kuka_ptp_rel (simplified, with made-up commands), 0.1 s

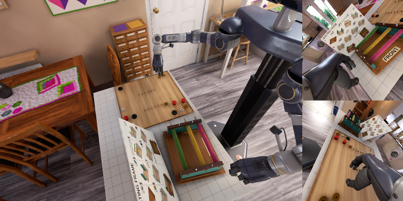R joints 84 71 -79 75 106 -89 -80, 412 -430 977, 0 1 -100, 37 93 0, 37, tips 15 21 124, 24 73 126, 7 73 125, -10 40 66, -21 39 60. L joints 84 46 -48 116 66 -103 -16, 383 360 1052, 0 0 -100, -94 34 0, 32, tips 15 -23 124, 23 -70 125, 6 -70 125, -10 -40 66, -22 -39 60. Torso joints 628. Base. Camera 710 421 1715, -14 -64 -76, -94 33 -10

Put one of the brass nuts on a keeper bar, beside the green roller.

R: PTP_REL {A1 -0.54, A2 0.21, A3 0.34, A4 -4.53, A5 -0.11, A6 -1.20, A7 -3.46}
R: GRIP(37.2)
L: PTP_REL {A1 -0.15, A2 0.32, A3 0.19, A4 -0.05, A5 0.24, A6 -0.11, A7 0.23}
L: GRIP(32.1)
SET_torso({t1 -1.7})
